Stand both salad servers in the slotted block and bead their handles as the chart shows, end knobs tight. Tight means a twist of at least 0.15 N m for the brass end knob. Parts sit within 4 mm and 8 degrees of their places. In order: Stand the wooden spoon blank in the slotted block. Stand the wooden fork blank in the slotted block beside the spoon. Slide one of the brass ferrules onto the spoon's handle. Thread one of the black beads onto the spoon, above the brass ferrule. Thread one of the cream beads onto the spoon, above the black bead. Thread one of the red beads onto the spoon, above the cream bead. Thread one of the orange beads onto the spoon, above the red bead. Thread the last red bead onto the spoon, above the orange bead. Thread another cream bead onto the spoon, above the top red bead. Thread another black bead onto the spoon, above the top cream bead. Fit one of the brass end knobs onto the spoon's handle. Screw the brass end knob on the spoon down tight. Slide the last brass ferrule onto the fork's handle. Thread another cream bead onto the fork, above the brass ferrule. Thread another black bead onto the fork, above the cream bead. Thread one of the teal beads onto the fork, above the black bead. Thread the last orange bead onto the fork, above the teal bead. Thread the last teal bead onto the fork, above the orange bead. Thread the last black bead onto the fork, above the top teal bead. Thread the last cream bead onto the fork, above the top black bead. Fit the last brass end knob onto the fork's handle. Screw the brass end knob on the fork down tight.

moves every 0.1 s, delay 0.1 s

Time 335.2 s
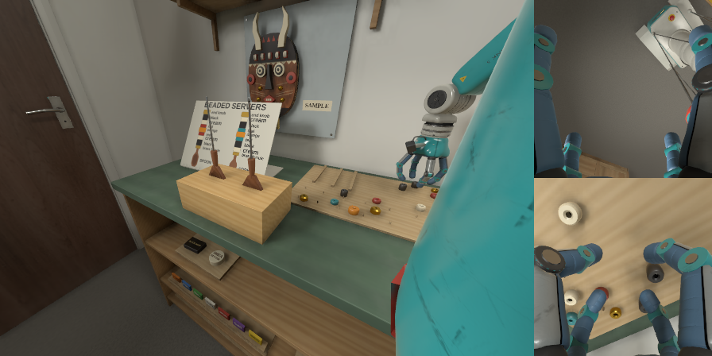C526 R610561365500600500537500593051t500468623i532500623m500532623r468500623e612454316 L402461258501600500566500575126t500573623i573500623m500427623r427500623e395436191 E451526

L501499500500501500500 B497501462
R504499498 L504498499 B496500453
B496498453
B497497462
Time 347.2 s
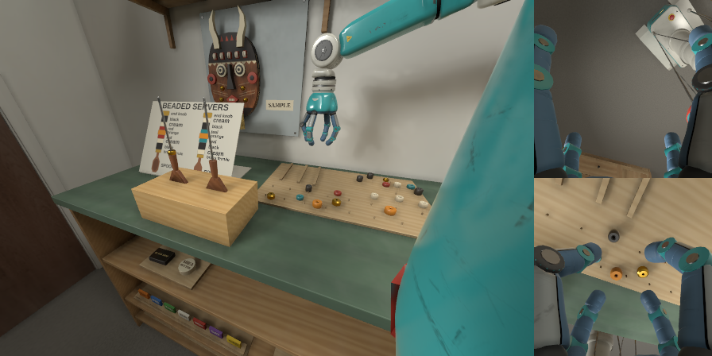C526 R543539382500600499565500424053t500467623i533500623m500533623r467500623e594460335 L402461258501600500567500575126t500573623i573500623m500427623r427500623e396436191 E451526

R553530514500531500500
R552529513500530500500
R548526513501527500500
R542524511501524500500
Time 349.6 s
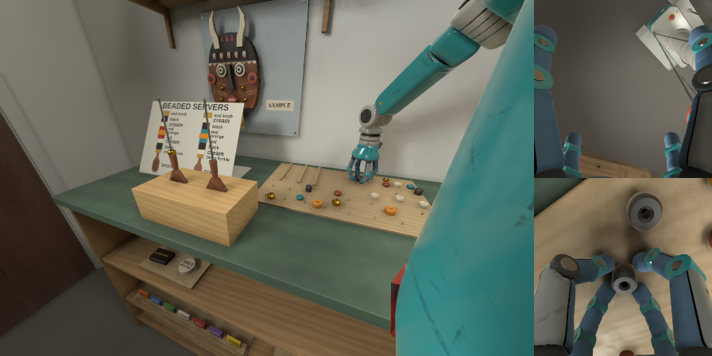C526 R584574393500600500488500401023t500483623i519500623m500519623r483500624e592472339 L402461258501600500567500575126t500573623i573500623m500427623r427500623e396436191 E451526

Rt500505500i495500500m500494500r506500500
Rt500503500i494500500m500494500r506500500
R501499499t500504498i494500497m500493497r507500497
R501493499t500508495i488500493m500487492r513500492
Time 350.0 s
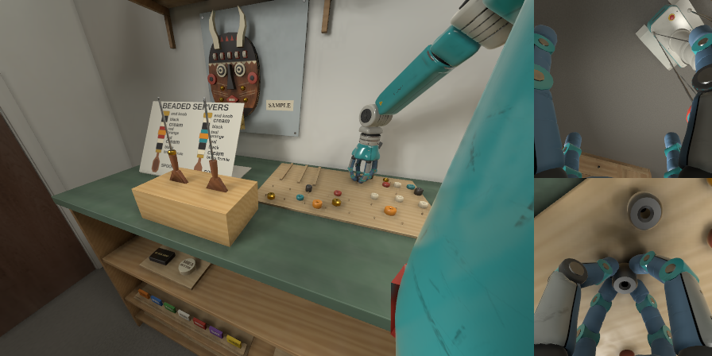C526 R584574393500600501488501401016t500485624i516500624m500515625r487500625e592472339 L402461258501600500567500575126t500573623i573500623m500427623r427500623e396436191 E451526

R500485499t500512493i483500489m500482489r518500488
R496475499i483500491m500483490
R490469497500499500500t500510494m500484491r516500490
R483469494500497500500i484500492r516500491
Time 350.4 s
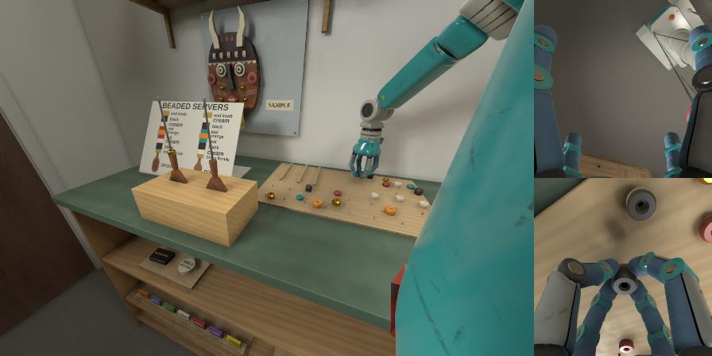C526 R583568393500600500488500401014t500486623i515500623m500514623r488500623e594468337 L402461258501600500567500575126t500573623i573500623m500427623r427500623e396436191 E451526

R474472492500495500500
R464472489500494500500
R457472487500493500500
R455472487500492500500
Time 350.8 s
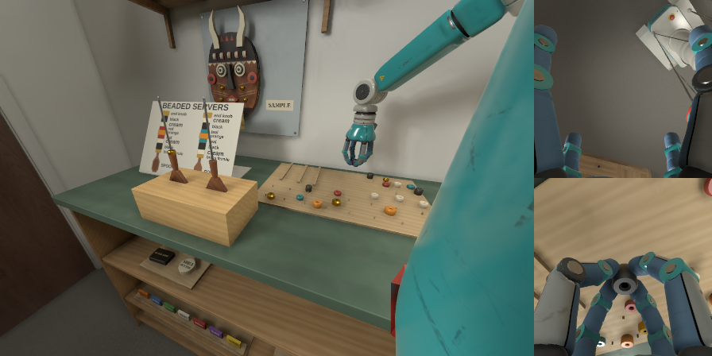C526 R570554389500600501496501400014t500486622i516500623m500514623r488500623e596460334 L402461258501600500567500575126t500573623i573500623m500427623r427500623e396436191 E451526

R455472487500493500500
R455471487499493500500
R454471486499493500500
R454472486500493500500
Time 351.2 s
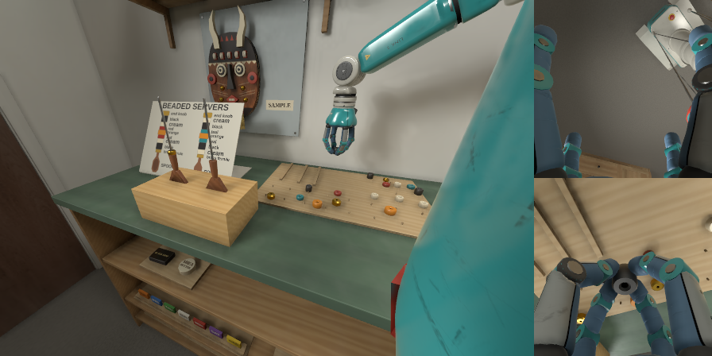C526 R552544384500600501506501400014t500486622i516500623m500514623r488500623e595459334 L402461258501600500567500575126t500573623i573500623m500427623r427500623e396436191 E451526

R454472487500492500500
R455472487500492500500
R454472486500493500500
R454472486500493500500e475498512
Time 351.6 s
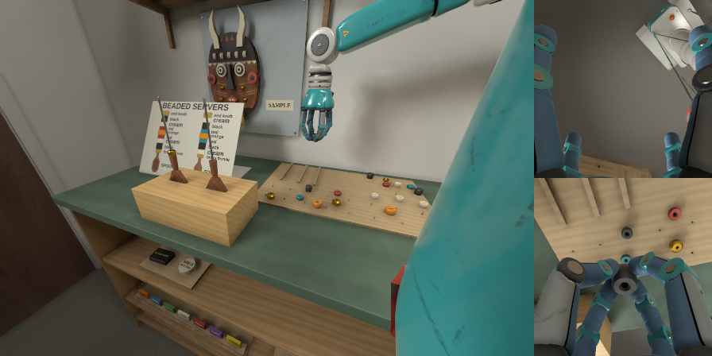C526 R532532378500600501517501401014t500486622i516500623m500514623r488500623e589459338 L402461258501600500567500575126t500573623i573500623m500427623r427500623e396436191 E451526

R454471487500493500500
R455471487499493500500
R455472486499493500500
R455472486500493500500
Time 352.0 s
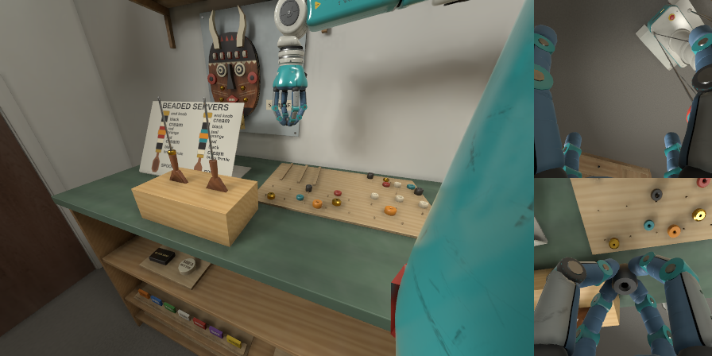C526 R512520373500600500527500404014t500486622i516500623m500514623r488500623e577458343 L402461258501600500567500575126t500573623i573500623m500427623r427500623e396436191 E451526

R454472486500492500500
R455473487500488500500
R455474487500486500500
R454476486501488500500
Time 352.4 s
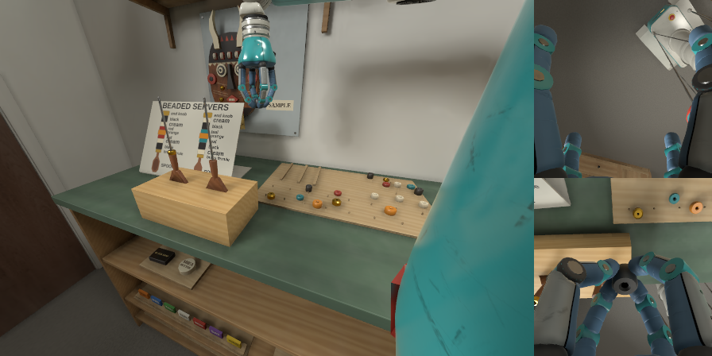C526 R492509367500600500540500408014t500486622i516500623m500514623r488500623e561457347 L402461258501600500567500575126t500573623i573500623m500427623r427500623e396436191 E451526

R452478485501492500500e454492497
R451481485500495501500e452492494
R450484485500496501500
R451488485500496500500
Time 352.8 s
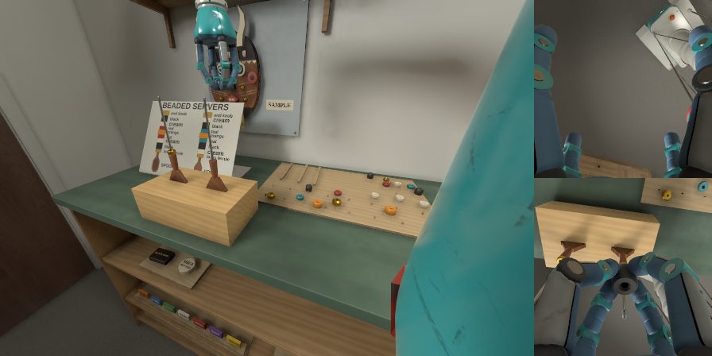C526 R468499360500600500553500415014t500486622i516500623m500514623r488500623e535454345 L402461258501600500567500575126t500573623i573500623m500427623r427500623e396436191 E451526

R453490486500496500500
R459493487500496500500
R466496489501497500500
R474498492501497501500
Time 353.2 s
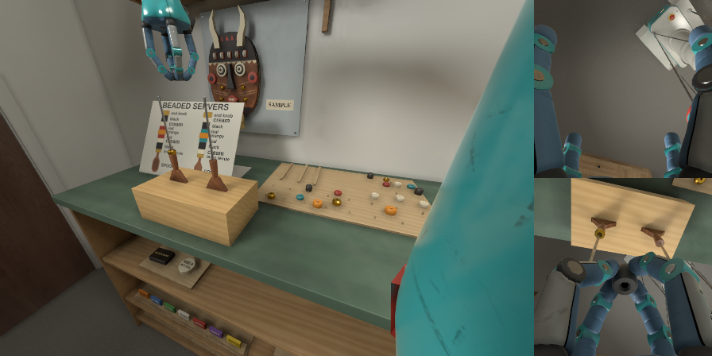C526 R448496355501600499558499418014t500486622i516500623m500514623r488500623e516454338 L402461258501600500567500575126t500573623i573500623m500427623r427500623e396436191 E451526

R481498494
R490498496
R497498498
hold
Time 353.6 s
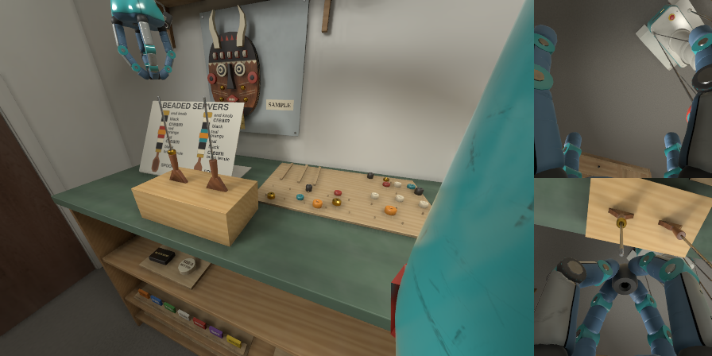C526 R441496353500600500559500420014t500486622i516500623m500514623r488500623e510454335 L402461258501600500567500575126t500573623i573500623m500427623r427500623e396436191 E451526

hold
R501503500
R500508501
R500511501t500510495i484499491m501484491r516499491
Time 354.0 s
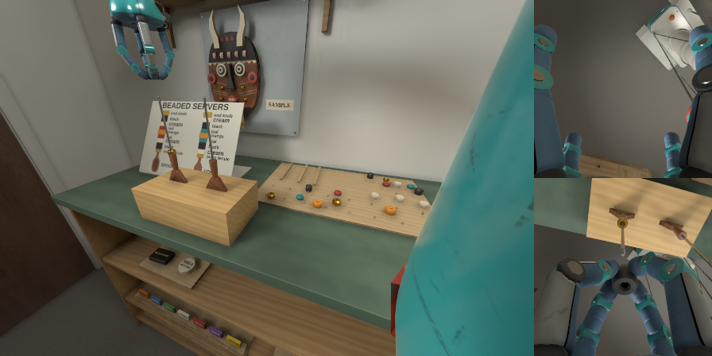C526 R441497353500600500559500419014t500486622i516500623m500514623r488500623e510454335 L402461258501600500567500575126t500573623i573500623m500427623r427500623e396436191 E451526

R500512500
R501511499
R501510500i484499492m501484491r516499491
R501511500i484499492m501484491r516499491
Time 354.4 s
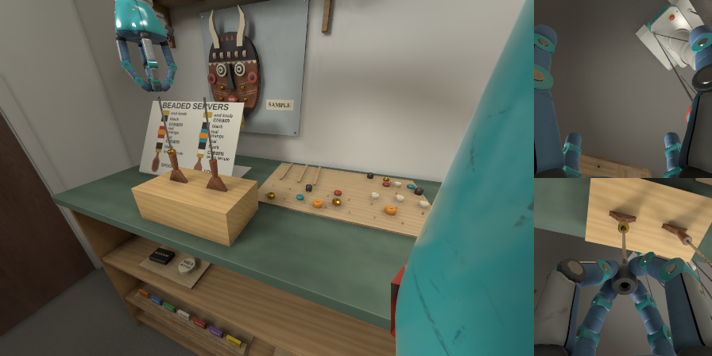C526 R441502353500600500559500419014t500486622i515500623m500514623r488500623e511457336 L402461258501600500567500575126t500573623i573500623m500427623r427500623e396436191 E451526

R501513499i484499492m501484491r516499491
R501518499i484499491m501484491r516499491
R501522500i484499491m501484491r516499491
R501525500i484499491m501484491r516499491
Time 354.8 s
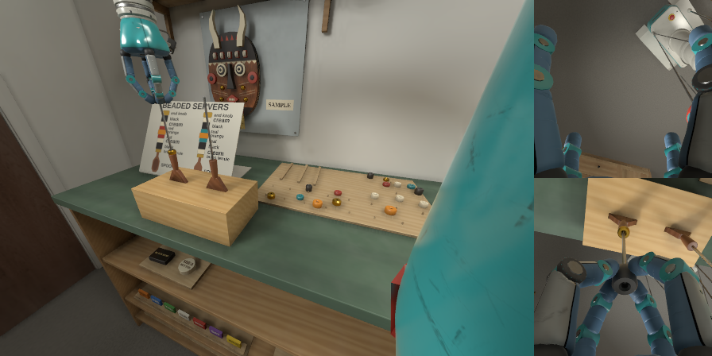C526 R441509353500600500559500419014t500486622i515500623m500514623r488500623e511460337 L402461258501600500567500575126t500573623i573500623m500427623r427500623e396436191 E451526

R501526499500499500500i484499492m501484491r516499491
R500523499i484499492m501484491r516499491
R500516500i484498492m501484491r516498491
R501508499i484498491m501484491r516498491
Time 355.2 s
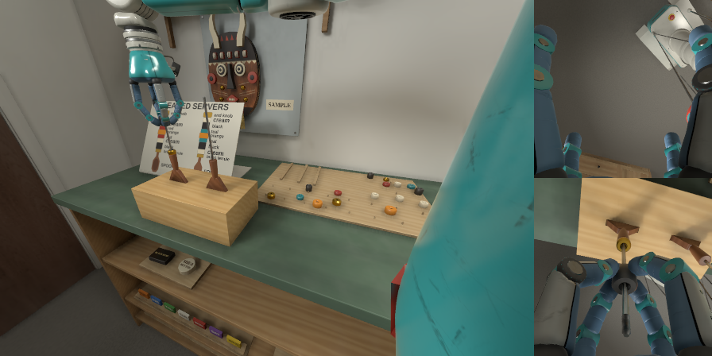C526 R441521353500600500560500420014t500486622i515500623m500514623r488500623e512466338 L402461258501600500567500575126t500573623i573500623m500427623r427500623e396436191 E451526

Ri484498491m501484491r516498491
Ri484498491m501484491r516498491
Ri484498492m501484491r516498491
Ri484498492m501484491r516498491
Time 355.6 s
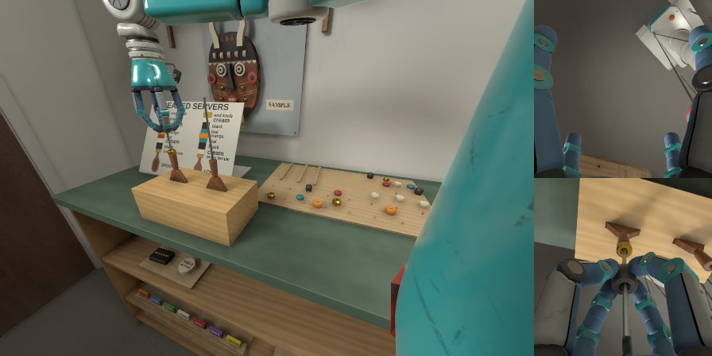C526 R441522353500600500560500420014t500486622i515500623m500514623r488500623e512467338 L402461258501600500567500575126t500573623i573500623m500427623r427500623e396436191 E451526

Ri484498492m501484491r516498491
Ri484498491m501484491r516498491
Ri484498491m501484491r516498491
R501498500i484498491m501484490r516498491
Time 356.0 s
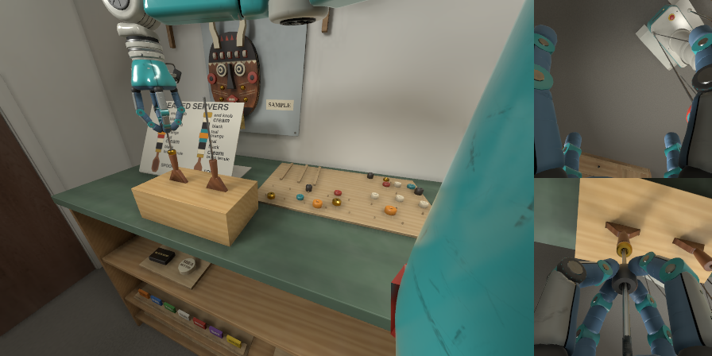C526 R441522353500600500560500420014t500486622i515500623m500514623r488500623e512467338 L402461258501600500567500575126t500573623i573500623m500427623r427500623e396436191 E451526

Ri484498492m501484491r516498491
Ri484498492m501484491r516498491
Ri484498492m501484491r516498491
Rt500505498i492499496m501492496r508499496
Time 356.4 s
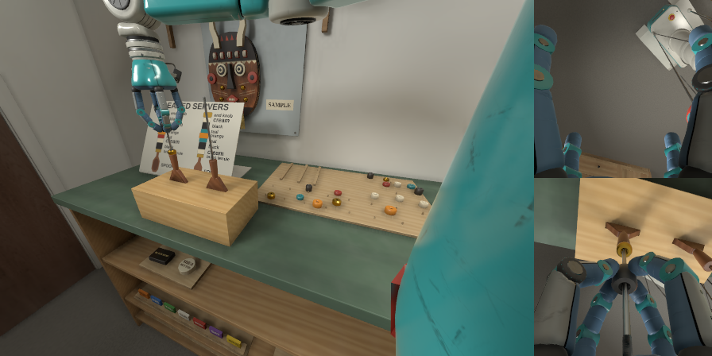C526 R441522354500600500560500420014t500486622i515500623m500514623r488500623e512467338 L402461258501600500567500575126t500573623i573500623m500427623r427500623e396436191 E451526

R501498499t500501500i499500500m500499500r501500500
R501493499t500499500i501500500m500501500r499500500
R501486499t500497500i503500500m500502500r498500500
R501478499t500496499i503500499m500503499r497500499
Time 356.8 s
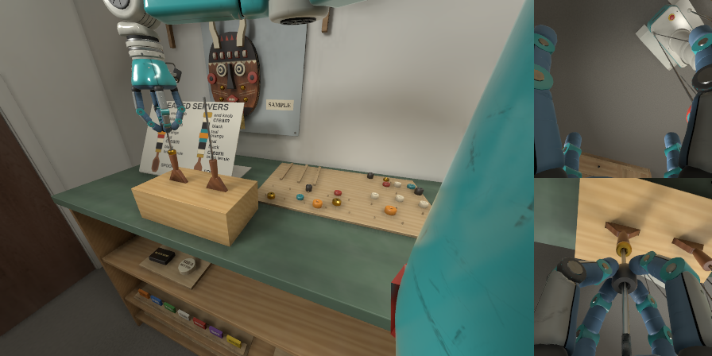C526 R441521353500600500560500420017t500485623i517500623m500516623r486500624e512465338 L402461258501600500567500575126t500573623i573500623m500427623r427500623e396436191 E451526

R501471499t500492500i508500500m500508500r489500500
R501462500t500484500i516500500m500516500r482500500
R503455500i513500500m500515500r483500500
R514458502500501500500i509500500m500511500
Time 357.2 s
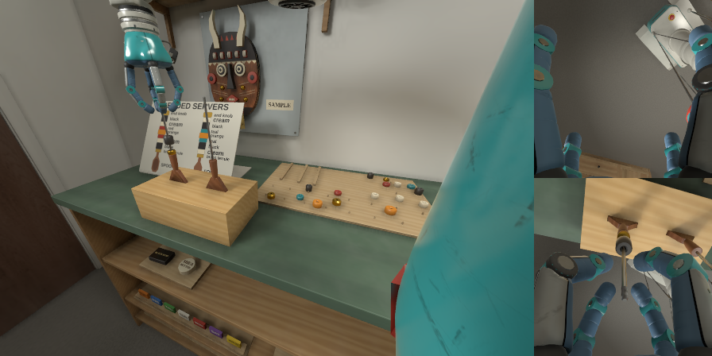C526 R441510354500600500560500420032t500476623i524500623m500522623r478500623e511461337 L402461258501600500567500575126t500573623i573500623m500427623r427500623e396436191 E451526

R531468508500503500500
R545481513500504500500
R551492515500504500500
R553501513500504499500
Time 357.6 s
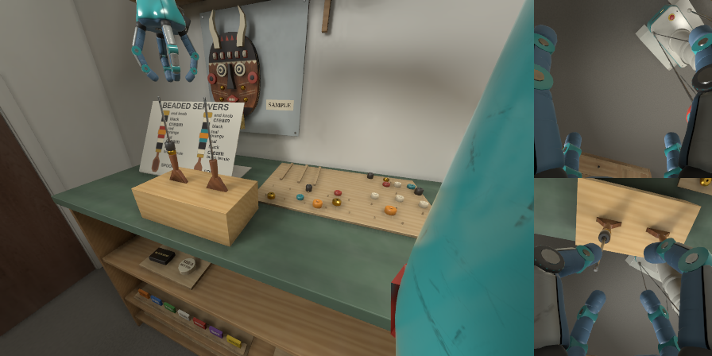C526 R452496357500600500557501418052t500467623i532500623m500533623r467500623e522454341 L402461258501600500567500575126t500573623i573500623m500427623r427500623e396436191 E451526

R553506511499504499500
R552511510499504500500
R551516509500505500500
R551519506500505500500
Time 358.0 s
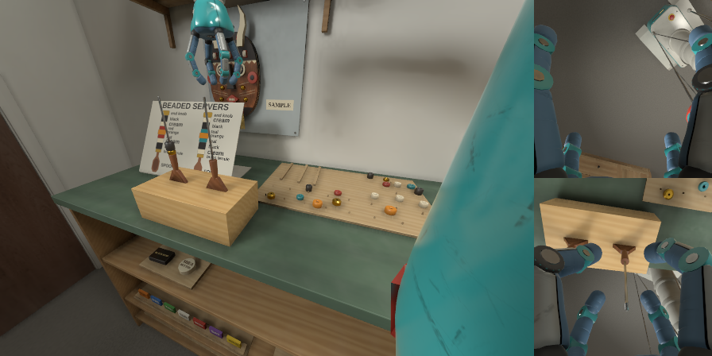C526 R475499362500600500552500415052t500467623i533500623m500533623r467500623e545454346 L402461258501600500567500575126t500573623i573500623m500427623r427500623e396436191 E451526

R549522504500505500500e549501497
R548524503500505500500
R548524503499504500500
R549524503499503500500
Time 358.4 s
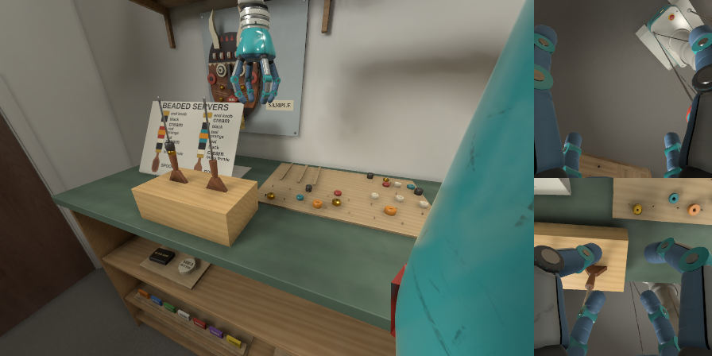C526 R499510365500600501544501410052t500467623i533500623m500533623r467500623e571456345 L402461258501600500567500575126t500573623i573500623m500427623r427500623e396436191 E451526

R549524502500503500500
R548524500500504499500
R548524499500504499500
R548524499500504500500
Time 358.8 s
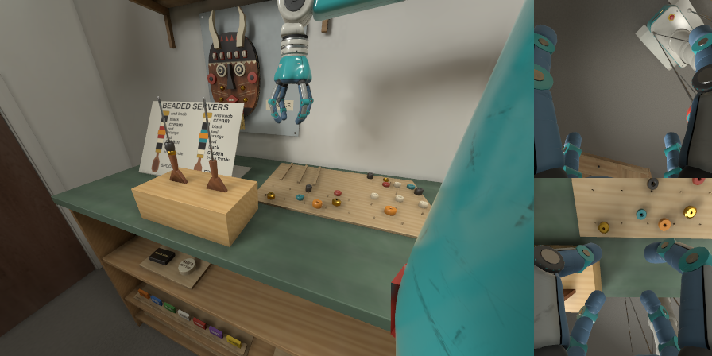C526 R520521365500600500540500408052t500467623i533500623m500533623r467500623e588456338 L402461258501600500567500575126t500573623i573500623m500427623r427500623e396436191 E451526

R548524498500505500500
R548524497500506500500
R549524497500506500500
R548524496500505500500
